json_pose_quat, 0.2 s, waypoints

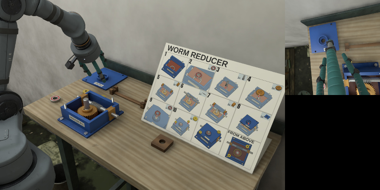R 578 184 88, 47 18 -87, 55 -83 13, 75. Camera -104 -605 629, 65 53 -54, 62 -78 -1
{"arm": {"position": [0.578, 0.184, 0.088], "rotation": [0.013, -0.920, -0.295, -0.257], "gripper": 0.075}}

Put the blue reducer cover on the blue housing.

{"arm": {"position": [0.599, 0.214, 0.083], "rotation": [0.011, -0.895, -0.340, -0.289]}}
